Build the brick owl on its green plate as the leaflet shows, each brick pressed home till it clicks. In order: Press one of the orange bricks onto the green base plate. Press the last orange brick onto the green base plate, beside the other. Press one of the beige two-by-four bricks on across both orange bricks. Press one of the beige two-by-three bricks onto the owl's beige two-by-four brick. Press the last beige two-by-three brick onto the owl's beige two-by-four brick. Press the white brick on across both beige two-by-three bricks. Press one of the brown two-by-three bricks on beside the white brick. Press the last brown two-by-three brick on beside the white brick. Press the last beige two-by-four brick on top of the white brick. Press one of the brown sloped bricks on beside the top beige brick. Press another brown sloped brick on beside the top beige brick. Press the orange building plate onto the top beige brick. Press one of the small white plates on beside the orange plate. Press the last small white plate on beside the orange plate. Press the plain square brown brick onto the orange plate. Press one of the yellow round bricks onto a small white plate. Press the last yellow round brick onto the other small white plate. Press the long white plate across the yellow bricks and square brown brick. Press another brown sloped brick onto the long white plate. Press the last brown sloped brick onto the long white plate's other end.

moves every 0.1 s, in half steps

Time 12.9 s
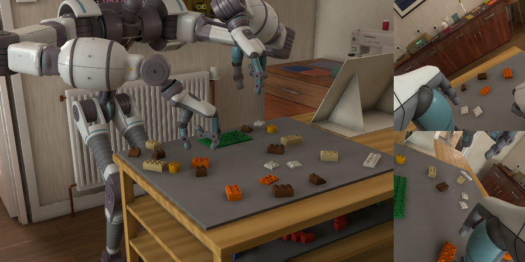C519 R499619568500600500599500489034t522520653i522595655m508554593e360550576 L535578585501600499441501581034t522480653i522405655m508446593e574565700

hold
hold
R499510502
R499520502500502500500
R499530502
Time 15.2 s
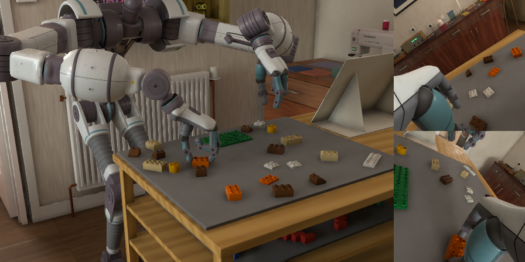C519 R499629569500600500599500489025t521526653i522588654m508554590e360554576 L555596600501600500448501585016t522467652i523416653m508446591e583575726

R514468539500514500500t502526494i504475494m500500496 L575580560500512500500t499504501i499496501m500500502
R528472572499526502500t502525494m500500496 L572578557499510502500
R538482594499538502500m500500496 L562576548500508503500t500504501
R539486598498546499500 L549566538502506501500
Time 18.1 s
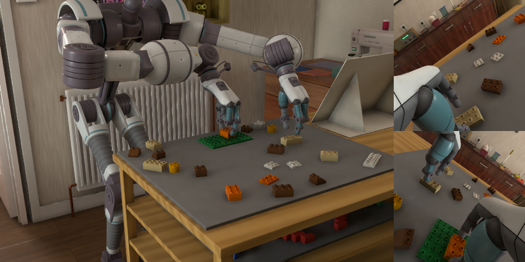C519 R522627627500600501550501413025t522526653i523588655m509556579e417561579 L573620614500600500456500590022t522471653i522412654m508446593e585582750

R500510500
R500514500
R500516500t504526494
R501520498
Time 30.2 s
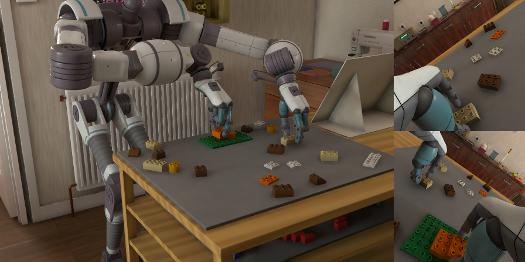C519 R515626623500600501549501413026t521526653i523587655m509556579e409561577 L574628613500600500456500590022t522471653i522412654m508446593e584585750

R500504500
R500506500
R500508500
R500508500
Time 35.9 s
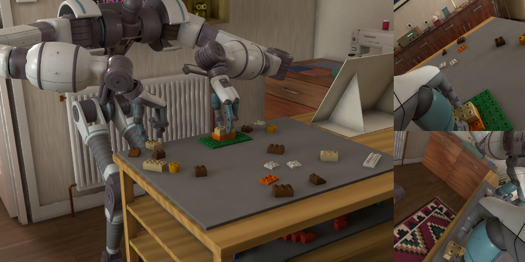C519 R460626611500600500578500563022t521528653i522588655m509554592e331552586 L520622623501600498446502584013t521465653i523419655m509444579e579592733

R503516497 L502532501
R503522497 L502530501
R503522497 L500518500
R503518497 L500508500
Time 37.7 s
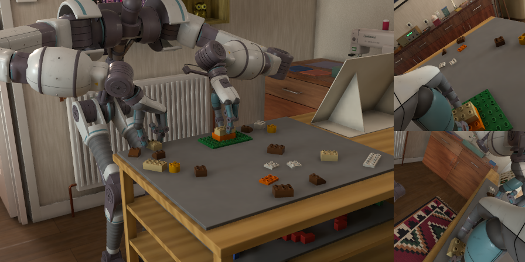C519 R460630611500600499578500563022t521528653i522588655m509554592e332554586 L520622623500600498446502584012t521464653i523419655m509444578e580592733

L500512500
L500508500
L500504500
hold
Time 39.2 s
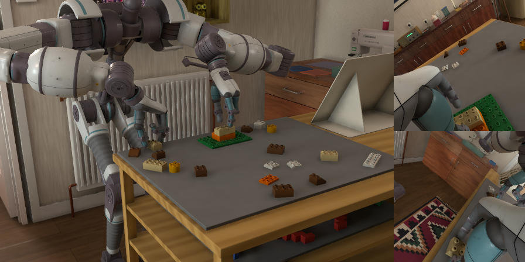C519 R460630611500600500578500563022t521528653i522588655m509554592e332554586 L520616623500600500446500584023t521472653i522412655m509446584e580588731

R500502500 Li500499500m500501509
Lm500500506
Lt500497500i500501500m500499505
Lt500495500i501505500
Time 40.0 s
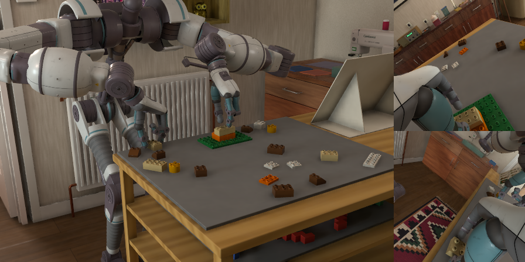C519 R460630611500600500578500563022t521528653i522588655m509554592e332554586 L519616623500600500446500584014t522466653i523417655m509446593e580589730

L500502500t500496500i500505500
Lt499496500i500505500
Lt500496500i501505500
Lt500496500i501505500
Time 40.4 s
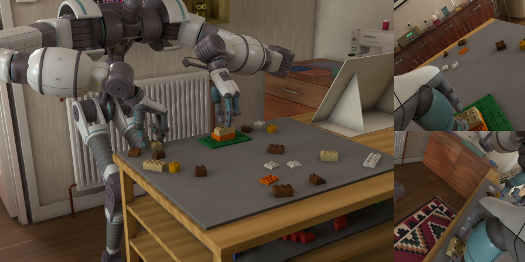C519 R460630611500600500578500563022t521528653i522588655m509554592e332554586 L519616623500600500446500584006t522461653i524424655m509446593e580589730

L500502500t500496500i501505500
Lt500496500i501505500
L500502500t499496500i500505500
L500506500t500496500i500505500
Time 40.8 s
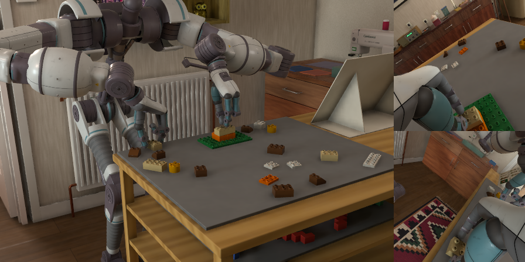C519 R460630611500600500578500563022t521528653i522588655m509554592e332554586 L519617623500600500446500584000t522457653i525429655m509446593e580589730

L500512500t500496500i500505500
L500514500t500495500i501505500
L500514500t500495500
L500518500t500495500
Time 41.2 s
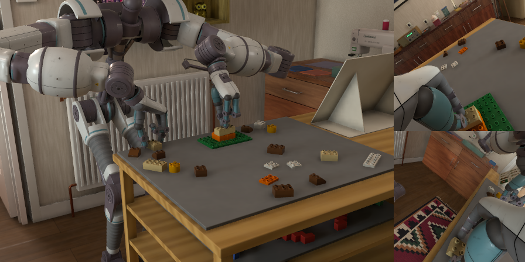C519 R460630611500600500578500563022t521528653i522588655m509554592e332554586 L519618623500600499446501584000t522453654i525434656m509446593e580590731

L500524500t500493498i501507498
L502528501t501485495i502515495m500500497
L502534501i502513495m500501496
Lt503472489i505528488
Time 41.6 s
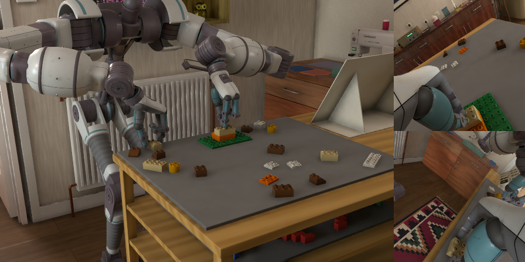C519 R460630611500600499578500563022t521528653i522588655m509554592e332554586 L519618623500600499446501584000t521452654i525436655m509446590e580590731

Lm500500496
L500522500m500500496
L500514500m500500496
L500506500m500500496
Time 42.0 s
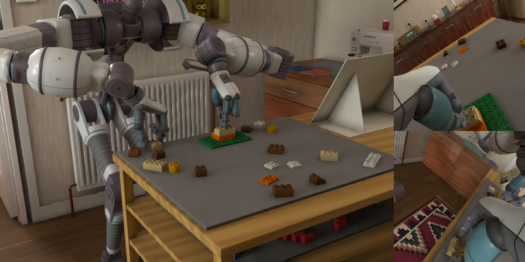C519 R460630611500600500578500563022t521528653i522588655m509554592e332554586 L520618623500600499445500584000t521453654i526437655m509446585e580590731

L499500502
L499496502m500500496
L500490500m500500496
L500490500500500500500t504476491i503521491
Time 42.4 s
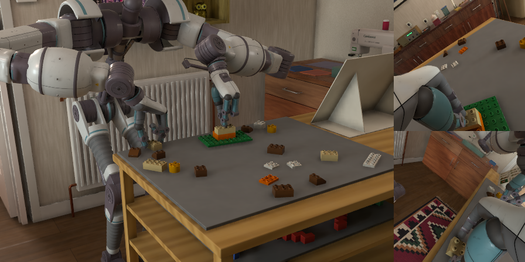C519 R460630611500600500578500563022t521528653i522588655m509554592e332554586 L520617623500600500446500584000t519452653i526438654m509446580e580590731

Lm500499498
Lm500498499
Lt505474490i504523489
Lt505473489i504525488
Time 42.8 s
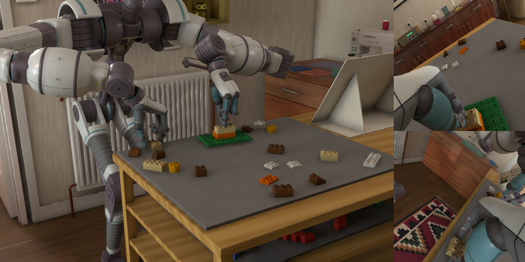C519 R460630611500600500578500563022t521528653i522588655m509554592e332554586 L519617623500600500446500584000t518452653i525437655m509444579e580590731

L501502498500492500500
L500502497500484500500e496500480
L500504497500478500500
L500502497501478498500
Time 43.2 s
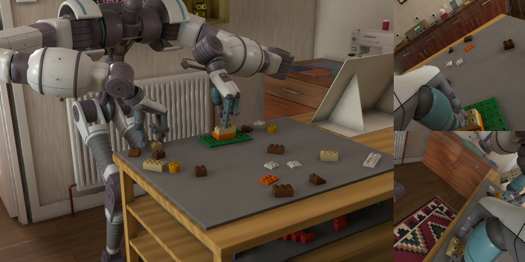C519 R460630611500600500578500563022t521528653i522588655m509554592e332554586 L519617623500600499438500578000t518452653i525437655m509444579e579590728

L498504499501482498500
L498504499500488500500
hold
L503502500
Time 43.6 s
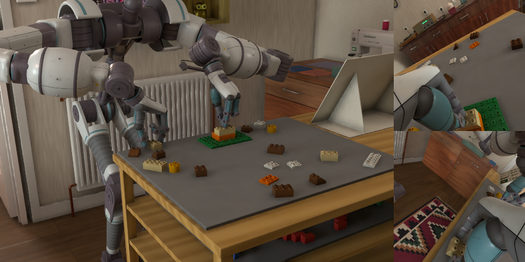C519 R460630611500600500578500563022t521528653i522588655m509554592e332554586 L519618622500600499431500572000t517451653i525438654m509444579e578592725

hold
L500502500
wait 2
Lt507474490i505524489
Lt506483494i503514494m500501503
Lt505498498i499494500m500500507
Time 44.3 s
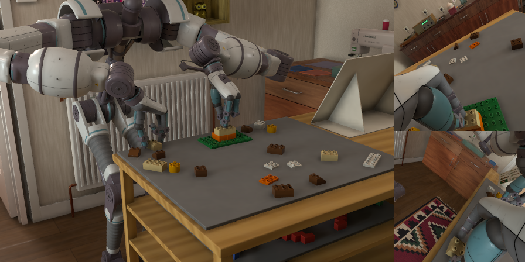C519 R460630611500600500578500563022t521528653i522588655m509554592e332554586 L519618622500600499431500572000t517451653i525438654m509444579e578592725

Lt504508500i498484502m500503511
Lt504510500i497483501m500502510
Lt503511501i498487500m500500507
Lt500504500i498491499
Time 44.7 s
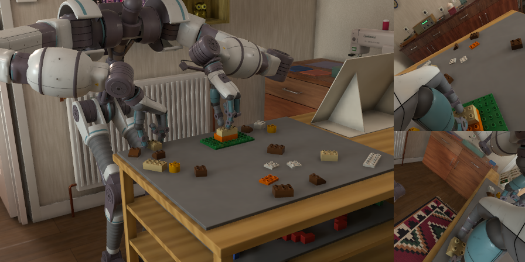C519 R460630611500600500578500563022t521528653i522588655m509554592e332554586 L519618622500600499431500572004t522460653i524424655m509447591e578592725

Lm500499502
hold
L500500500
L500496500i499499501
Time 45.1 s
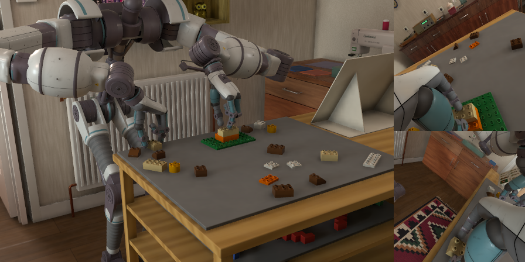C519 R460630611500600500578500563022t521528653i522588655m509554592e332554586 L519618622500600500431500572008t521461653i523420654m509445593e578592725

L500494500i499500501
L500492500i500502501
L500490500i500504500
L500488500
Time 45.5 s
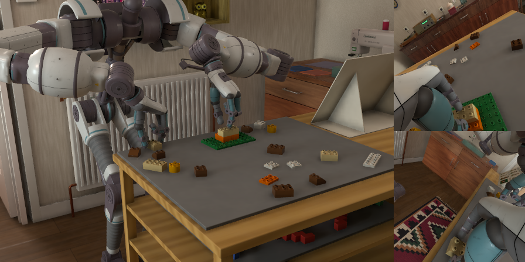C519 R460630611500600500578500563022t521528653i522588655m509554592e332554586 L519617623500600500431500572007t521461653i523420655m509445593e578591724

Li500503500
hold
Li500501500
hold
Rt500503500i501497500 L502498501t500502501i500498500
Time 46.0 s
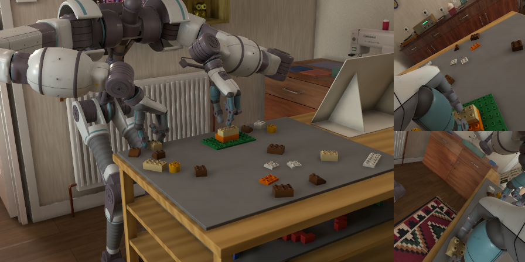C519 R460630611500600500578500563022t521528653i522588655m509554592e332554586 L519615623500600500431500572006t521461653i524424655m509445593e578591724

R500502500t500506500i501494500 L511492509500504500500t500506501i499494500
Ri501494500 L521486518500512500500t500509500i499491499
Rt500505500i500494500 L535486533500530500500t500509500i499491500e528470580
Rt500499500i500498500 L544490544499548502500e534462620
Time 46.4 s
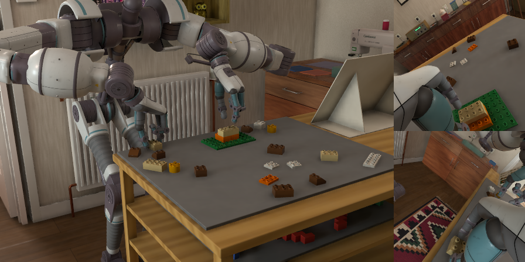C519 R460631611500600500578500563015t522533653i523583655m509554592e332554586 L523613626500600500439500579017t521469653i523416655m509445593e581588732

Rt500509498i501490497m500500499 L552494550499560502500e531460644
R499496502t502519495i503481494m500500496 L552496553499566502500e522460649
R500482500t502526492i504476492 L553498552497568503500e511458642
R510470501500506500500m500500496 L553500552499568504500e505456629
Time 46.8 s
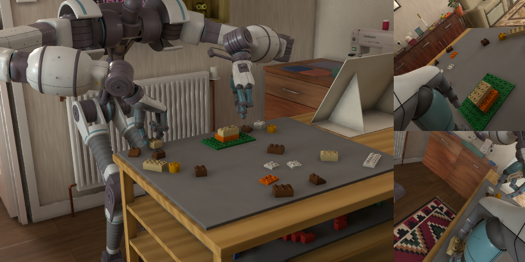C519 R460628611500600500578500563012t521535653i523580654m509554589e332553586 L535613638501600500486500599022t521471653i522413655m509445593e586579761

R536464505500520500500i504477492m500500496 L555502553499568504500
R559466509500534500500m500500496e536476483 L557500550497568503500
R566474510500548500500m500500496 L556504546497564503500
R564480508500554500500 L550510543499560502500
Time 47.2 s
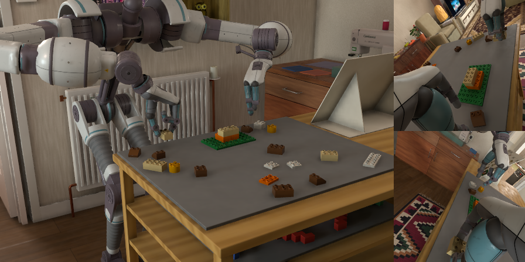C519 R472622612499600500592501539012t521535653i524580654m509554584e338549583 L546614648501600499533500594022t521471653i522413655m509445593e585572780

R562484508500558497500t504524493i503476492m500500496 L539518537500552503500
R559486509498558499500e544518483 L533528532500542503500
R562486508498560499500e555546482 L526532522502528501500
R567486508498564499500m500501498e572546478 L515532513500514500500
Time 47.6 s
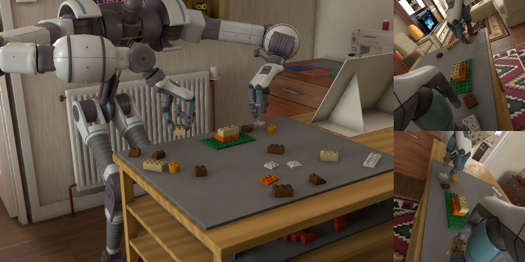C519 R484619614499600501600501498012t521535653i523580654m509554581e348552579 L552619654500600500557500582022t521471653i522413655m509445593e584572785

R570484508498566499500e592526477 L505524504500506500500
R572484509498566499500e608514477
R572482509497566497500e622510482
R570486511497568497500e632508485
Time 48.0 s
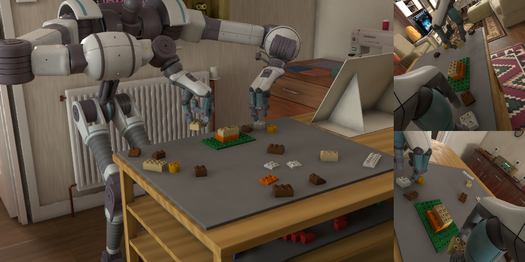C519 R499615616500600501588501453013t521535653i523580654m509555580e369556575 L553621654500600500559500581022t521471653i522413655m509445593e584573785

R570486511498568499500e641504493
R572486509497566500500e648502501
R570492511497556500500e642486510
R567502511497542500500e624484515
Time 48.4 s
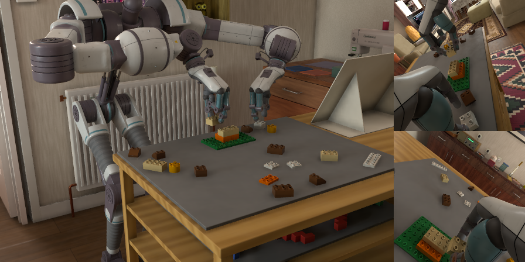C519 R514613618501600501560500420013t521535653i523580654m509555580e397556574 L553621654500600500559500581022t521471653i522413655m509445593e584573785

R552512508499526502500
R526522504499512502500
R506522500
R498512499
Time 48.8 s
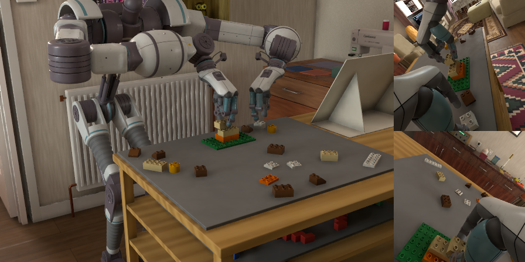C519 R519617619500600500553500415013t521535653i523580654m509555580e409557576 L553621654500600500559500581022t521471653i522413655m509445593e584573785

hold
R499502502
hold
R500502500
hold
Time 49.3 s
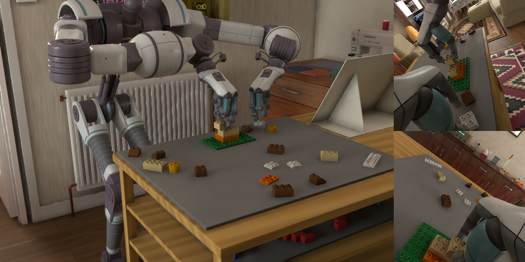C519 R519617619500600500553500415013t521535653i523580654m509555580e409557576 L553621654500600500558500581022t521471653i522413655m509445593e584573785

R500502500
R500504500500502503500
R500506500
R502506501500502503500
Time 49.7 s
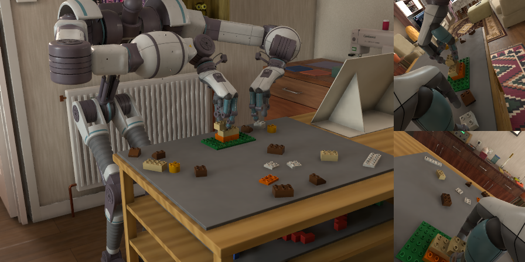C519 R519618619499600500552501415013t521535653i523580654m509555580e409557576 L553621654500600500558500581022t521471653i522413655m509445593e584573785

R500508500
R500508500
R498508499
R498512499
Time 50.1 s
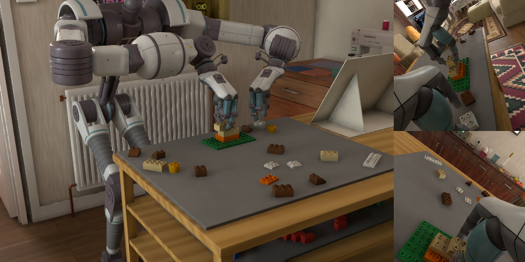C519 R519619619499600500552501415013t521535653i523580654m509555580e410558577 L552621654500600499558500581022t521471653i522413655m509445593e584573785

R498518499
R500522500
R500520500
hold
hold
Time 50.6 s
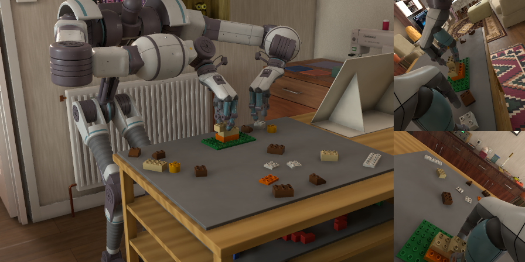C519 R519620619499600500552501415013t521535653i523580654m509555580e410559577 L552621654500600499559500581022t521471653i522413655m509445593e584573785

R498510499t501512497i502488497e500496500
R498502499t501500500i500499500
R498502499t500499500i500501500
R500500500
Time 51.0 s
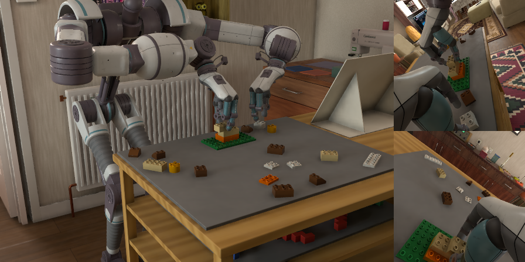C519 R519620619498600500552501415015t521533653i523582655m509555580e410558577 L553621654500600500558500581022t521471653i522413655m509445593e584573785

R500496500t500500499i500501500
R500490500t500499500
R500476500t500496500i499504500
R505460497500502500500t500496500
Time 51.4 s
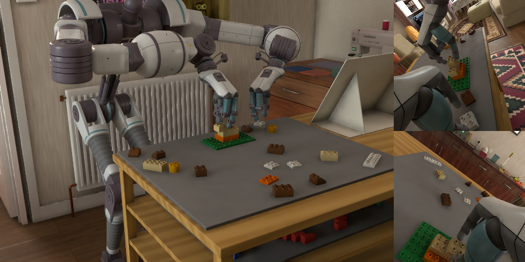C519 R519617619498600500552501415019t521531653i523585655m509555580e410557577 L553621654500600500559500581022t521471653i522413655m509445593e584573785

R527444484500506500500m500500502e519466503
R553436469500512500500i500502500m500499507e542460510
R583460456498522499500m500500507e565474517
R603494446500530500500m500500508e590498528
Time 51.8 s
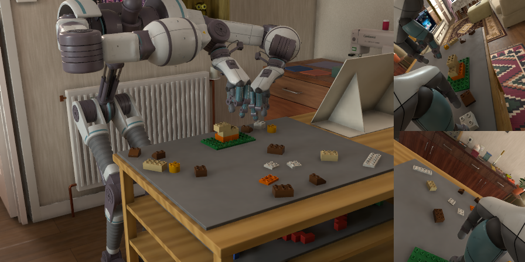C519 R532607612499600500541501409022t521528653i522587655m509555586e418551578 L552621654500600500558500581022t521471653i522413655m509445593e584573785

R611516440500534500500t500500501m500500507e597510534
R611522440498534499500m500500503e596512539
R609524438497534497500m500500503e598512546
R609524438497534497500e600514553
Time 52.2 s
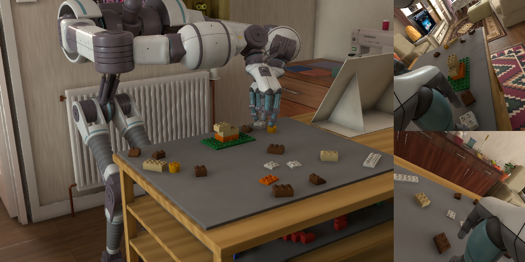C519 R555611599498600501518502402022t521528654i522588655m509554591e438553587 L553621654500600500559500581022t521471653i522413655m509445593e584573785

R611522440497534497500e605514562
R609524441497534497500e607514572
R601524445497530497500e605512578
R593524448497528497500m500500501e602512586
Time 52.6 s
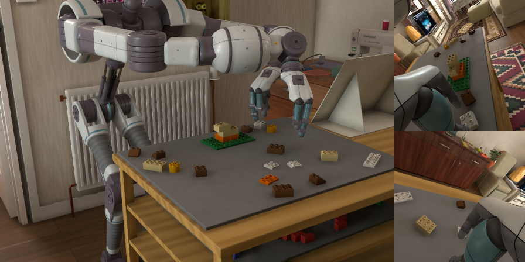C519 R577616587498600502495502400022t521528654i522588655m509554592e461555601 L553621654500600500558500581022t521471653i522413655m509445593e584573785

R582524455495524496500e593512588
R572524462495516496500
R560526467496512499500
R541526477
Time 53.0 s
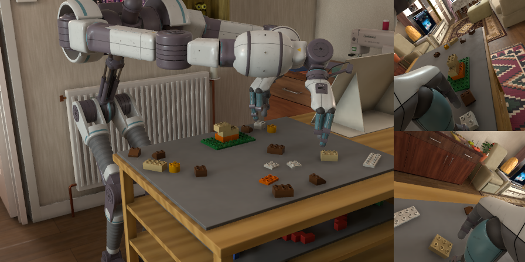C519 R591620579499600502483502402022t521528654i522588655m509554593e480558621 L553621654500600500559500581022t521471653i522413655m509445593e584573785

R523528488
R509520492495500496500
hold
hold
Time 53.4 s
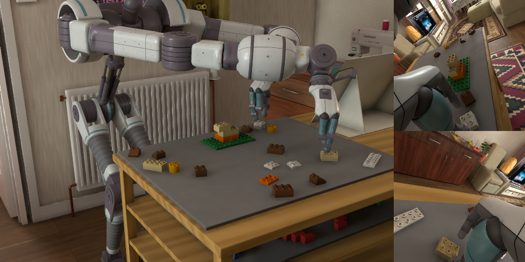C519 R592623578500600500482500402022t521528654i522588655m509554593e484560627 L552621654500600500559500581022t521471653i522413655m509445593e584573785

hold
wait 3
R500500500
hold
hold
